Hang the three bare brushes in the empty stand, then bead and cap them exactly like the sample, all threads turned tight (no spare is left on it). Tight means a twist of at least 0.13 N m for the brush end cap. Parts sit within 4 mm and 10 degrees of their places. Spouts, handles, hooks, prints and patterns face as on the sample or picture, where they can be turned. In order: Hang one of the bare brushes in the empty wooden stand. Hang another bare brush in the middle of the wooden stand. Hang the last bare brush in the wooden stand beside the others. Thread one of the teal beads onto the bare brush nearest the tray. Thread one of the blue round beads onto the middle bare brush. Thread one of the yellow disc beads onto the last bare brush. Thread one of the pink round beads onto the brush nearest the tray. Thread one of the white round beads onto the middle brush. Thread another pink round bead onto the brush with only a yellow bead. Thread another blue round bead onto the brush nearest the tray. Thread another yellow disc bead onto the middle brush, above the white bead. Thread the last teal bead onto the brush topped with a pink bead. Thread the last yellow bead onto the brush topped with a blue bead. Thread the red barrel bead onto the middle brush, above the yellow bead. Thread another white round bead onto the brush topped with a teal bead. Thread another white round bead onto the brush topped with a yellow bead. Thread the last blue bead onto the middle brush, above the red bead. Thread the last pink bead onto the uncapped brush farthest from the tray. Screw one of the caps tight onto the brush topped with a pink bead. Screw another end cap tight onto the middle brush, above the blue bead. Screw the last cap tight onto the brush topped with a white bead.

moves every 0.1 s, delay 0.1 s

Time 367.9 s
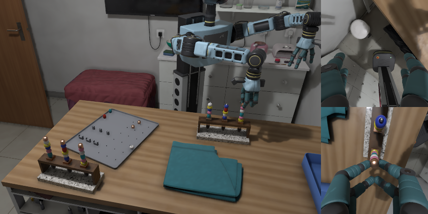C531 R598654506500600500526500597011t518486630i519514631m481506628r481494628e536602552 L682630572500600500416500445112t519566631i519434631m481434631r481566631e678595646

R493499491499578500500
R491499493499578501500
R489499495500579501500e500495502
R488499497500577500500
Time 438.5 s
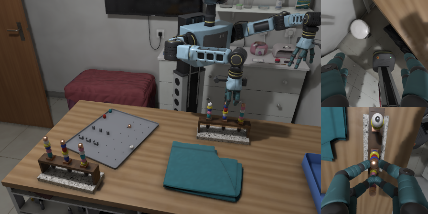C531 R580654509500600500533500594010t518487630i519512631m481505627r481495627e516605551 L682630572500600500416500445112t519566631i519434631m481434631r481566631e678595646

R491499492499578500500e502496500
R489499494500578500500
R488499496500577500500
R489499499500568500500
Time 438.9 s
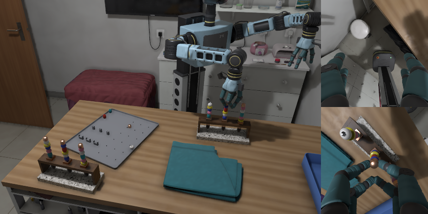C531 R577654507500600500592500538010t518487630i519512631m481505627r481495627e515604551 L682630572500600500416500445112t519566631i519434631m481434631r481566631e678595646

R491499501500556500500
R494499502500537500500
hold
hold
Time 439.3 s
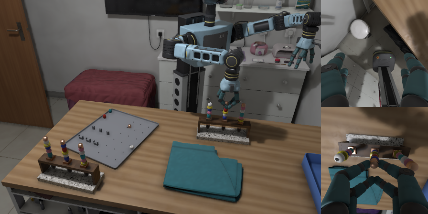C531 R575654506500600500598500482010t518487630i519512631m481505627r481495627e513604552 L682630572500600500416500445112t519566631i519434631m481434631r481566631e678595646

hold
hold
hold
hold
hold
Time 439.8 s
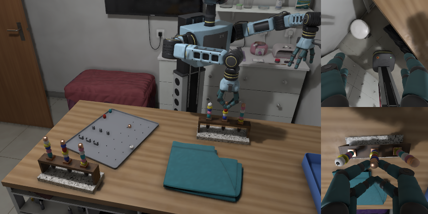C531 R575654506500600500598500478010t518487630i519512631m481505627r481495627e513604552 L682630572500600500416500445112t519566631i519434631m481434631r481566631e678595646

R499499501
hold
R499499502
R499499502
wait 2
Rt500515493i500476487m500482489r500518489
Rt500501500i500501500m500501500r500501500
Rt500498500i500502500m500502500r500498500
R500499501500499501500t500496500i500503500m500503500r500496500
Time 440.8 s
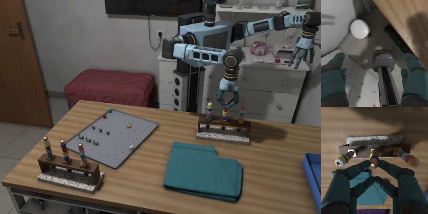C531 R574654506500600500598500478013t518486630i519515631m481507628r481494628e512604552 L682630572500600500416500445112t519566631i519434631m481434631r481566631e678595646

R500499501500498501500
R501499501500495500500
R503499501499483500500t500501500
R505499502499467500500t500502500
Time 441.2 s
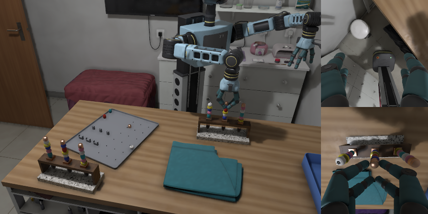C531 R575654506500600501598500481018t518482630i519517631m481509628r481491628e513604552 L682630572500600500416500445112t519566631i519434631m481434631r481566631e678595646

R508500503500449500500
R510500504500436500500
R510500506500427500500e509501498
R510499508500423500500e507500499
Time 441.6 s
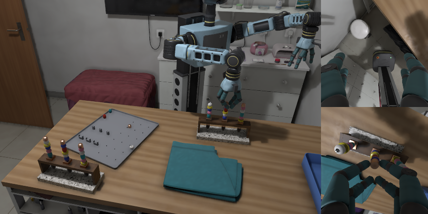C531 R577654507500600500597500524017t518484630i519517631m481509628r481491628e514604551 L682630572500600500416500445112t519566631i519434631m481434631r481566631e678595646

R508499510500422500500e505500499
R506499511500422500500
R504499513500422500500
R502500514500421500500
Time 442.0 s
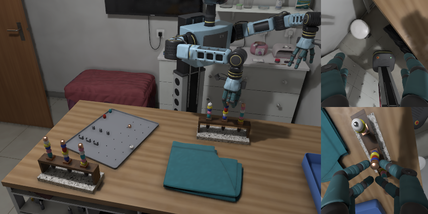C531 R580654509500600500548501588017t518484630i519517631m481509628r481491628e515604551 L682630572500600500416500445112t519566631i519434631m481434631r481566631e678595646

R499499514500421500500
R496499513500421500500
R494499512501421500500
R492499511501423500500e492502501
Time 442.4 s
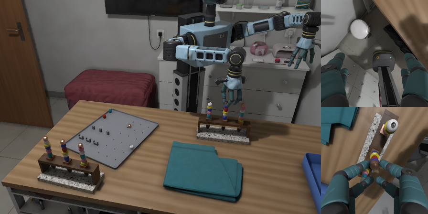C531 R579654513500600499456501590017t518484630i519517631m481509628r481491628e512606551 L682630572500600500416500445112t519566631i519434631m481434631r481566631e678595646

R492499508501432500500e492501502
R493499506500445500500
R495499504500464500500
R497499503500480500500
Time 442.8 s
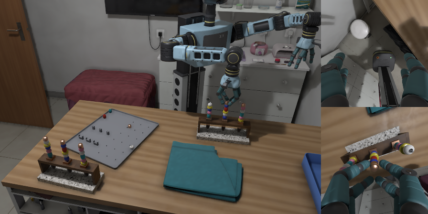C531 R577654515500600500410500545017t518484630i519517631m481509628r481491628e510607552 L682630572500600500416500445112t519566631i519434631m481434631r481566631e678595646

hold
hold
hold
hold
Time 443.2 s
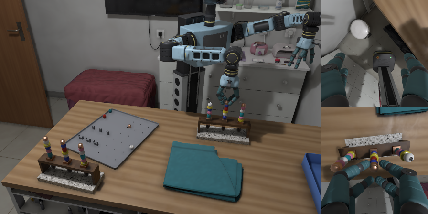C531 R577654516500600500404500528017t518484630i519517631m481509628r481491628e509607552 L682630572500600500416500445112t519566631i519434631m481434631r481566631e678595646

R501500502t500502501i500495500m500502503r500498503
R501500503500501500500
Rt500503501i500495500r500499503
Rt500504500i500496500m500500501
R500499502500502500500t500508497i500487495m500488495r500511495
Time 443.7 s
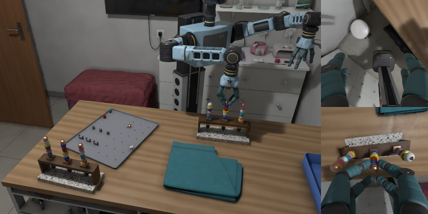C531 R577654516500600500404500529011t518486631i519513631m481511631r481489631e509607552 L682630572500600500416500445112t519566631i519434631m481434631r481566631e678595646

R501499501500505500500t500514494i500479490m500479490r500520490
R503499500500518500500t500510495i500484492m500484492r500516492
R505499499500533500500t500505498i500492496m500491495r500510495
R507499497499551500500t500497502i500506503m500505502r500496502
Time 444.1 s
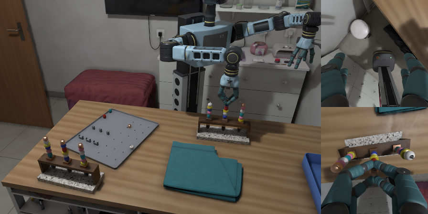C531 R577654516500600500408500538000t518493629i519504628m481505629r481494629e510607552 L682630572500600500416500445112t519566631i519434631m481434631r481566631e678595646

R508500495499562500500
R506500495499556500500m500504502
R504500497500537500500i500503501
R502499499500519500500i500502501
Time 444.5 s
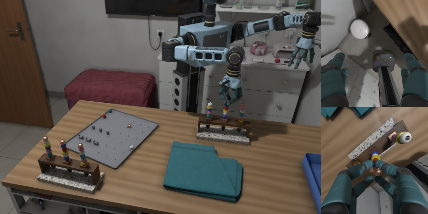C531 R580654514500600500444500583002t518490631i519509631m481509631r481491631e513606551 L682630572500600500416500445112t519566631i519434631m481434631r481566631e678595646

hold
Ri500502500
Ri500502500
hold
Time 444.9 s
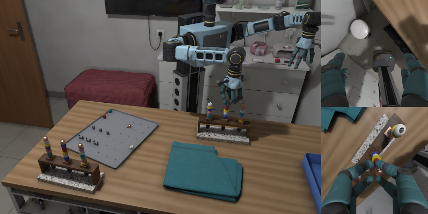C531 R580654514500600500453500589003t518490631i519509631m481510631r481490631e513606551 L682630572500600500416500445112t519566631i519434631m481434631r481566631e678595646

Rt500497500i500505501m500503500r500497500
Rt500491500i500512501m500509500r500491500
Ri500514500
R500499502500499500500i500513500
Ri500504500
